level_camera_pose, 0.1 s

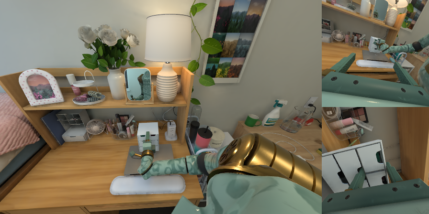R -84 535 504, -7 0 100, 0 -100 0, 57. L -244 474 7, 23 7 97, 97 -5 -23, 110. Camera 711, 0 52 86, 100 0 0
R479634376493500600500400500057 L439618252523507597597495477110

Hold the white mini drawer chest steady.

R474634365489498599501400498047
